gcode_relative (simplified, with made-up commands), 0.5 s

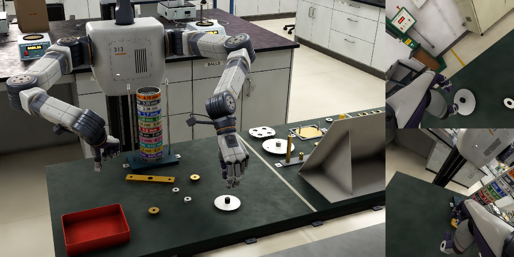R 533 -189 89, -2 1 -100, -89 45 2, 22, tips 17 21 106, 17 73 108, 6 44 74, -10 40 66, -22 39 60. L 746 153 91, -1 0 -100, -100 0 1, 34, tips 15 -23 125, 23 -71 126, 6 -71 126, -10 -40 66, -21 -39 60. Base. Camera 1772 -300 800, -85 29 -43, 32 95 -1

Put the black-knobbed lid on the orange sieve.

T1 G91 G1 X0.0 Y0.0 Z0.0 A0.0 B0.0 C0.0 S22.5
T2 G91 G1 X1.0 Y0.4 Z-11.5 A0.0 B0.0 C0.0 S33.1
